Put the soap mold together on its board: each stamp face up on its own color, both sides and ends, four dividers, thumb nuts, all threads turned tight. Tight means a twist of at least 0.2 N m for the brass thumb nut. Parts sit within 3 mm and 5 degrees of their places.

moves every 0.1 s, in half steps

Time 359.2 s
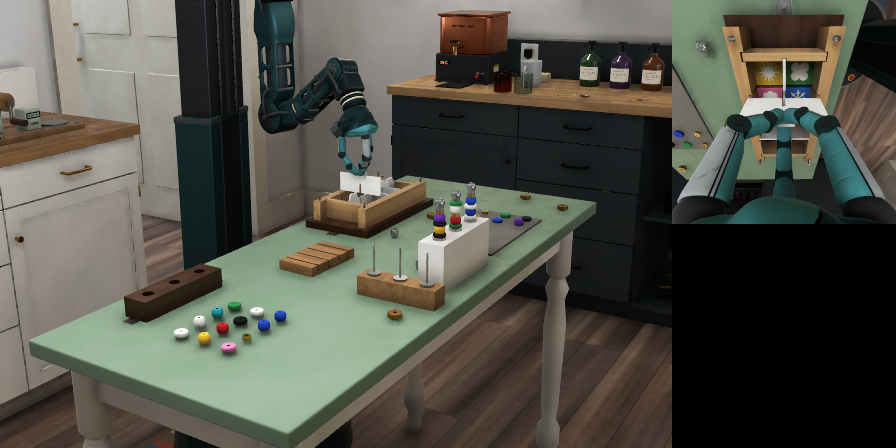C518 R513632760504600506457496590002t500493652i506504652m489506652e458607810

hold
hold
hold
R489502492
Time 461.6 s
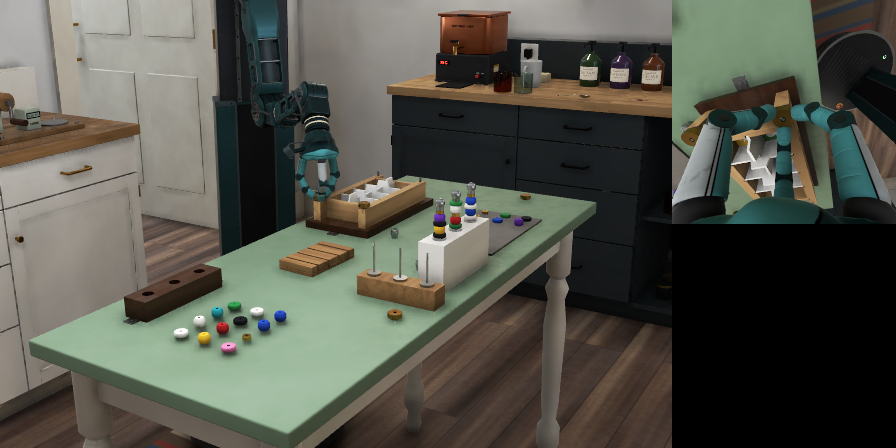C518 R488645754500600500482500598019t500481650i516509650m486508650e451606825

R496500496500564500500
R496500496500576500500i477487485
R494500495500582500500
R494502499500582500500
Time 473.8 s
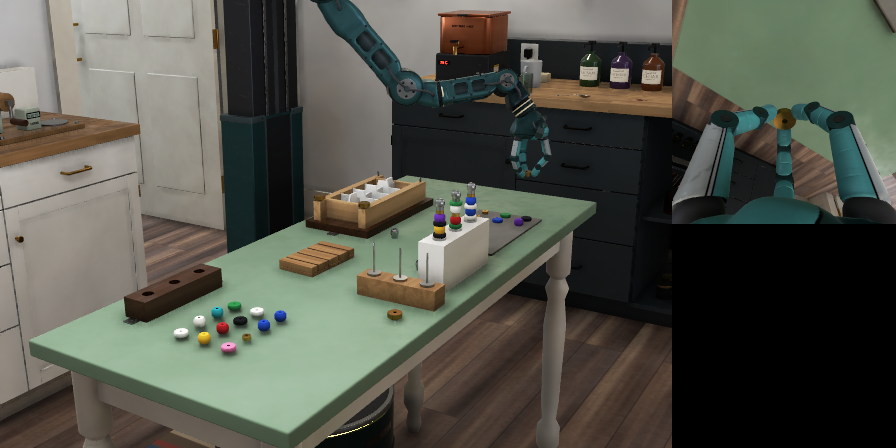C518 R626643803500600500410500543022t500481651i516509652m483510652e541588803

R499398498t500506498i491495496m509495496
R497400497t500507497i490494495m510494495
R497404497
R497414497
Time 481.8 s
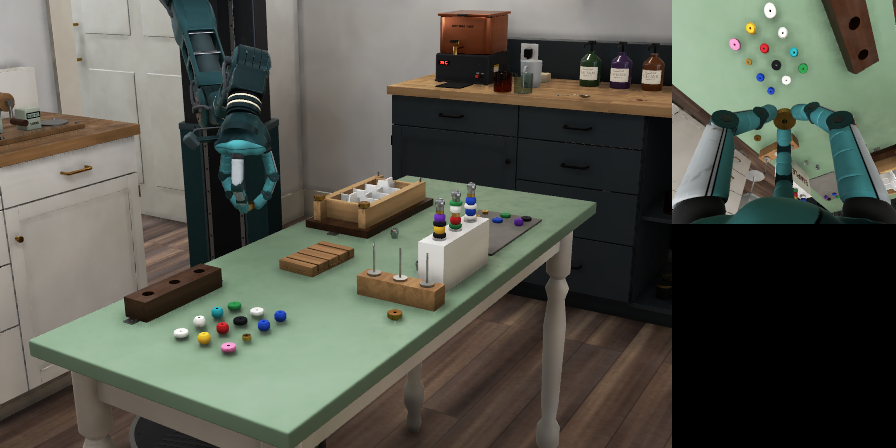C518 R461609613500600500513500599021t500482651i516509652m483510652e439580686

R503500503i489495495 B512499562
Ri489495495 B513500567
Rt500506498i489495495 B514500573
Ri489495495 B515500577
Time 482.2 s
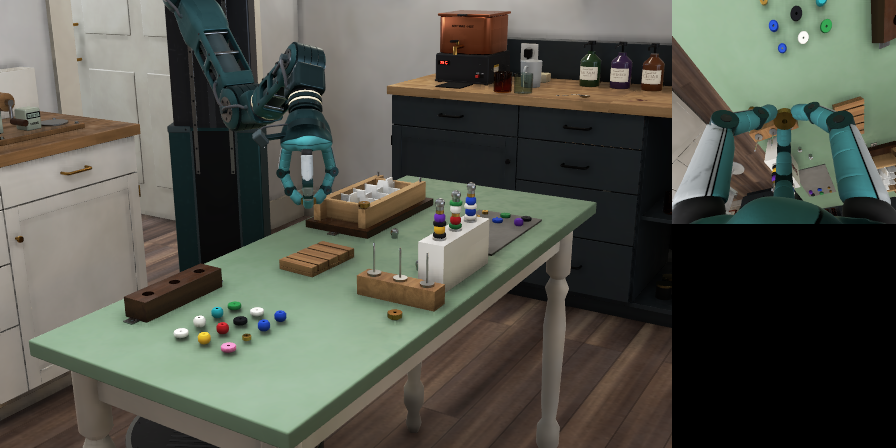C518 R490609619500600500494500600021t500482652i516509652m483510652e453580686

Ri489495495 B516500581
Ri489495495 B516500584
R502502502i489495495m510493495 B517500587
R502502500500498500500i489495495m510493495 B517500588
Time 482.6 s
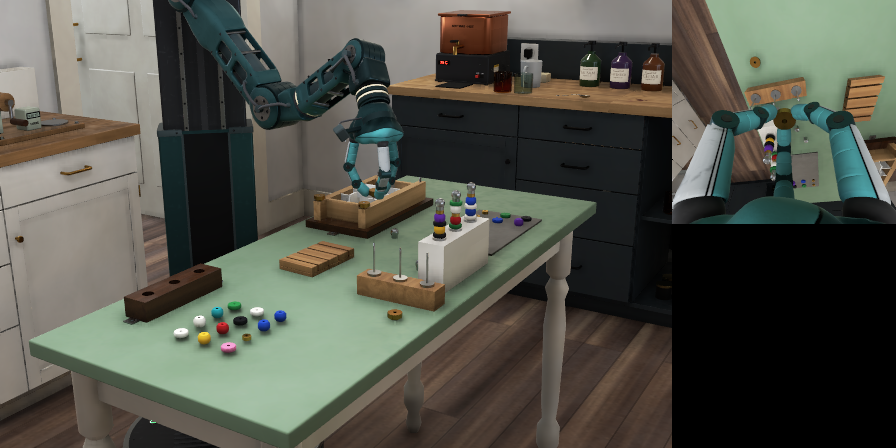C518 R521609632500600500470500595021t500482652i516509652m483510652e469580688

Ri489495495m510493495 B517501590
R500502500i489495495m510493495 B517501591
Ri489495495m510493495 B518501589
Rt500507497i489495495m510493495 B517501587
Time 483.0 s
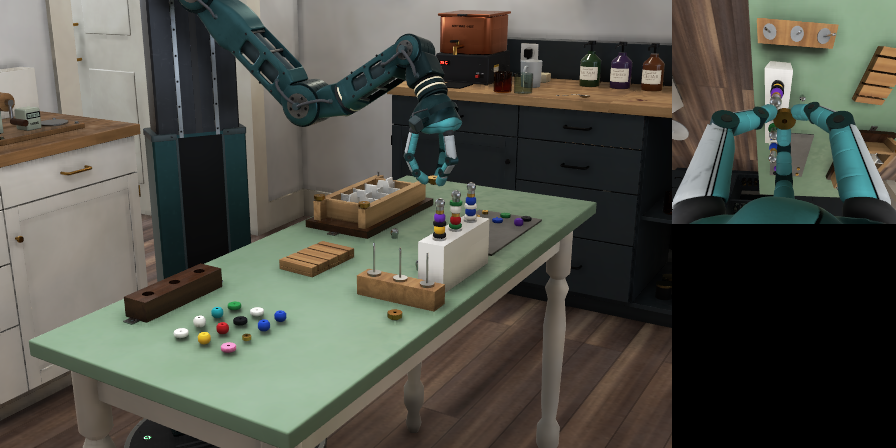C518 R550609654500600500446500584021t500482652i516509652m483510652e485580695

Ri489495495m510493495 B516501586
Ri489495495m510493495 B516501582
Ri489495495m510493495 B516501578
Ri489495495m510493495 B515501574
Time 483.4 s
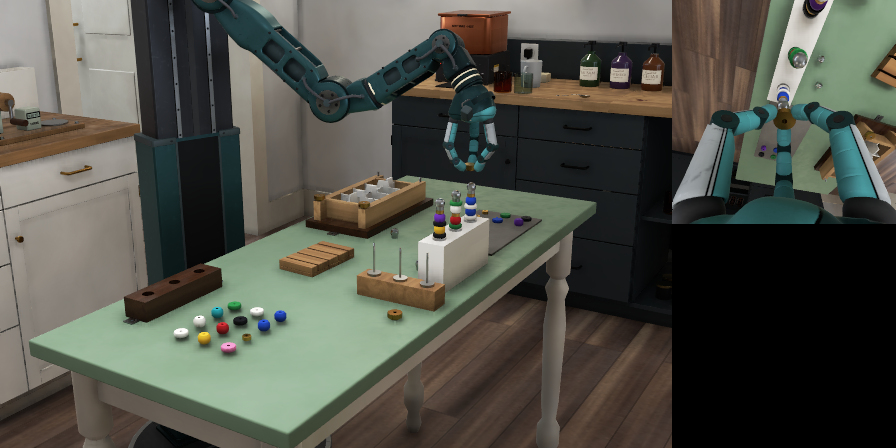C518 R570609680500600500428500570021t500482652i516509652m483510652e498580705

Ri489495495m510493495 B513500569
Ri489495495m510493495 B512500563
R498500499i489495495m510493495 B511500557
Ri489495495m510493495 B510500551
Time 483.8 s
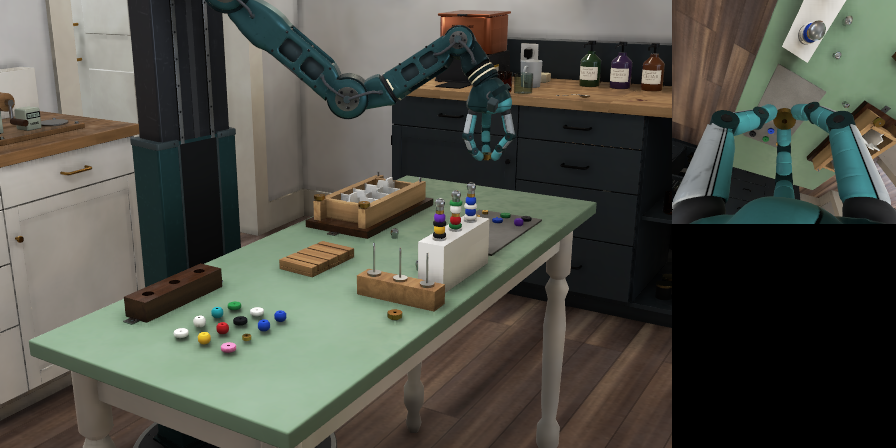C518 R581609702500600500417500556021t500482652i516509652m483510652e506580715

Ri489495495m510493495 B509500543
Ri489495495m510493495 B508500535
R500502497i489495495m510493495 B506500528
Ri489495495m510493495 B504500521
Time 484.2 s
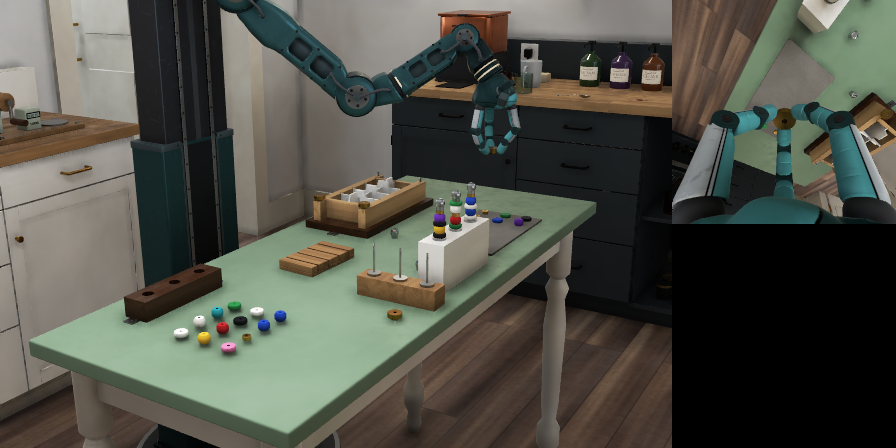C518 R586609716500600500412500547021t500482652i516509652m483510652e510580722

R499502499500502500500i490496495m509493495 B502500512
Ri490496495m509493495
R499500499i489496495m509493495
R499500499i489495495m509493495
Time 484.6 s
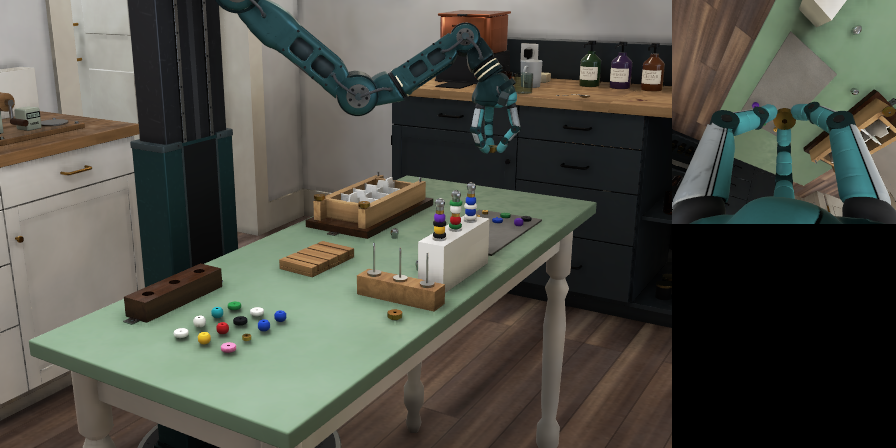C518 R586609718500600500412500547021t500482652i516509652m483510652e511580723

Ri489496495m509493495
Ri490496495m509493495
Ri490496495m509493495
Ri490496495m509493495
Ri490496495m509493495
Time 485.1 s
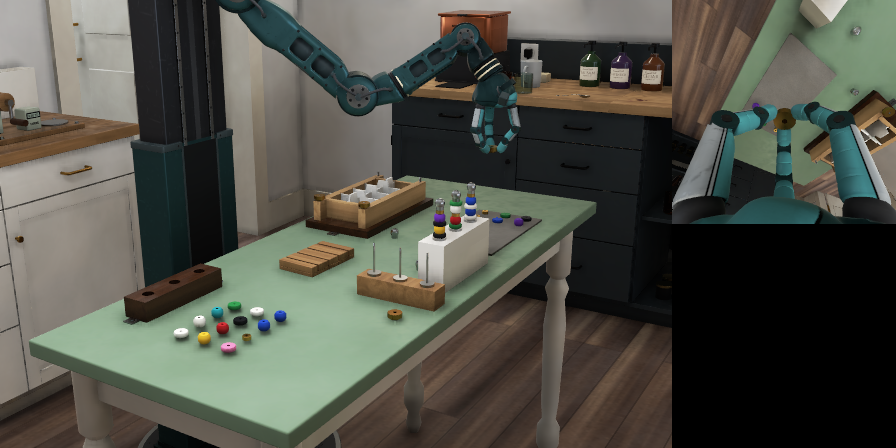C518 R586609717500600500412500547021t500482652i516509652m483510652e511580723

Ri490496496m509493496
Ri490496496m509493496
R500502503i490496496m509493496
R492504515500494500500i489495495m510493495
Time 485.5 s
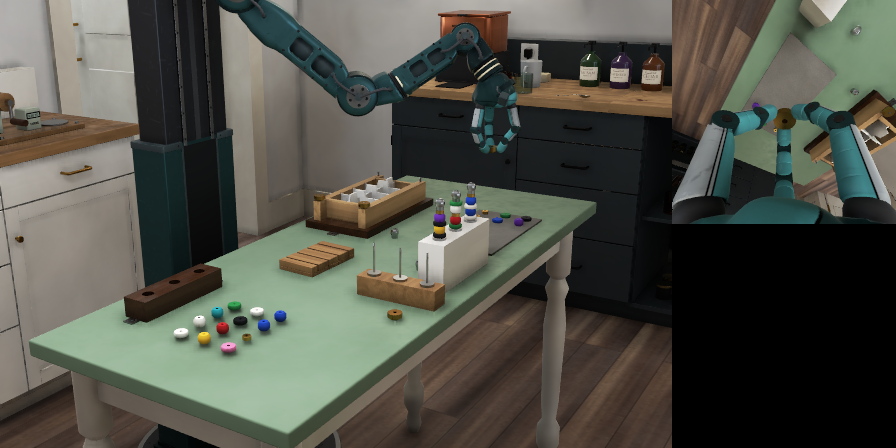C518 R586609718500600500412500547021t500482652i516509652m483510652e511580723

R486506532500488500500i489495495m510493495
R477508552500482500500i489495495m510493495
R469512570500476500500i490496495m510493495
R462516585500470500500i490496495m510493495
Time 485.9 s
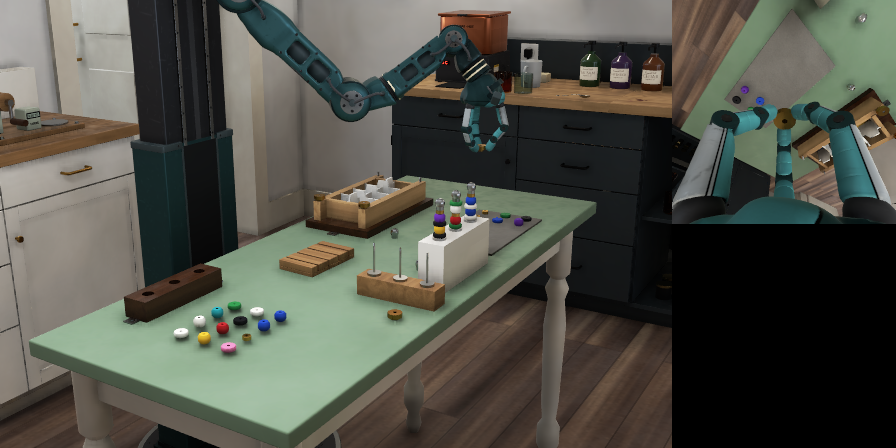C518 R581611730500600500405500532021t500482652i516509652m483510652e507584727

R460520592500466500500i490496495m510493495
R460524595501466501500i490496496m510493495
R460528595501466501500i490496496m510493495
R460532592500468500500i490496496m510493495
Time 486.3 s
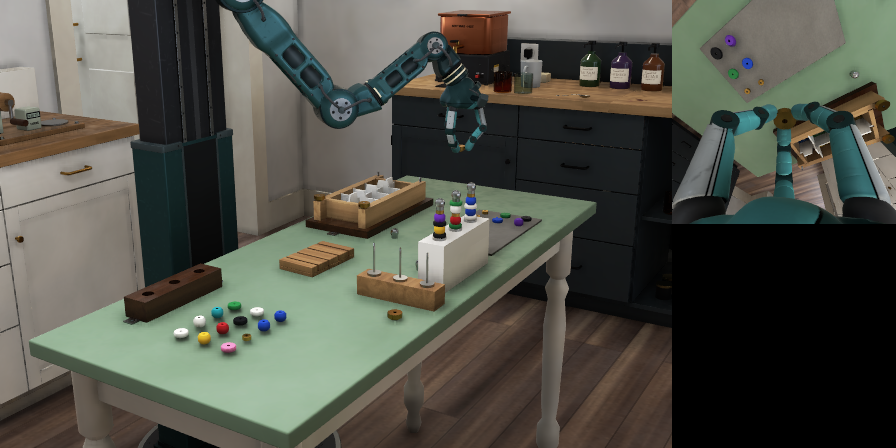C518 R572616751500600500400500507021t500482652i516509652m483510652e499589735

R460538589500468500500i489496495m510493495
R462540588501468501500i489496495m510493495
R462544588501468501500i489496495m510493495
R463548586500470500500i490496495m510493495
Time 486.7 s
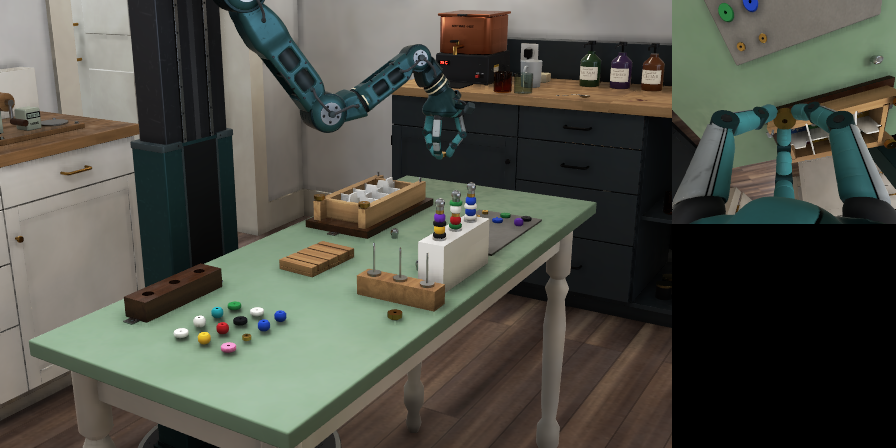C518 R564624768500600499401500485021t500482652i516509652m483510652e492593740

R463550584503470500500i490496496m510493495
R465550579503472500500i490496496m510493495
R468548571500474500500i490496496m510493495
R474542557500480500500i489496495m510493495
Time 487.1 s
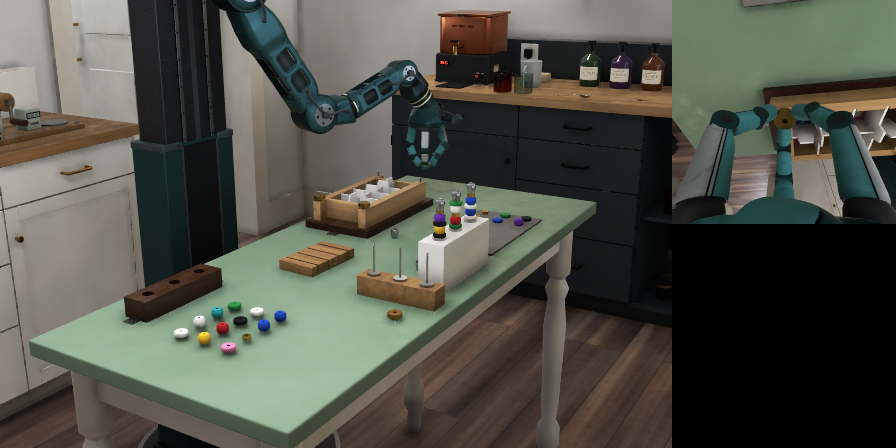C518 R556634786500600499406499465021t500482652i516509652m483510652e486594745

R482536542501486499500i489496495m510493495
R489528524503490500500i489496495m510493495
R495520510i490496495m510493495
R500512503i490496496m510493495
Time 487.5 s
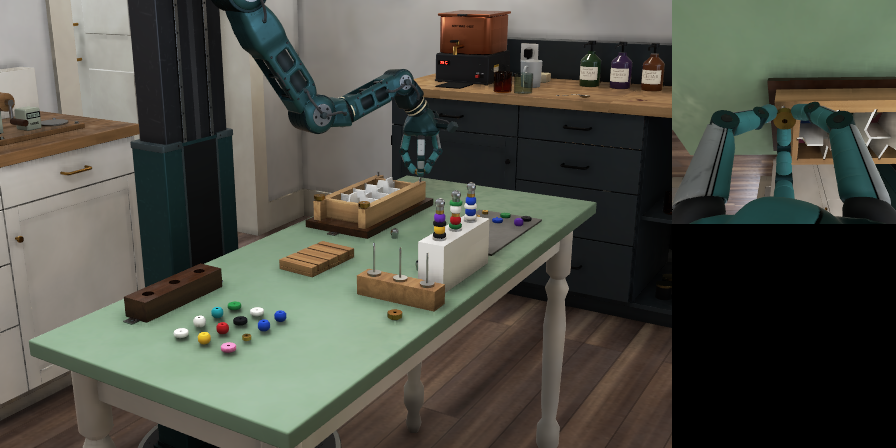C518 R554640792500600500409500457021t500482652i516509652m483510652e485595746

Ri490496496m510493495
Ri490496496m510493495
Ri489496495m510493495
Ri489496495m510493495
Ri489496495m510493495
R501502501i490496495m510493495
